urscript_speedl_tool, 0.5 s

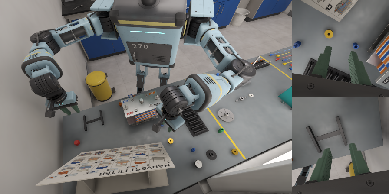R -381 567 319, 0 100 0, -97 0 -26, 33. L 75 564 235, 0 100 0, -58 0 81, 33. Base. Camera 726, -3 82 57, 100 4 0

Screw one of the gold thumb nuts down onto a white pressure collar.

speedl(in_tool([0.000, 0.000, 0.000, 0.00, 0.00, 0.00]), a=5) # right
rq_move(179) # right
speedl(in_tool([-0.016, -0.048, 0.144, 0.00, -0.01, -0.69]), a=5) # left
rq_move(159) # left
set_base([0.000, 0.000, 0.000])
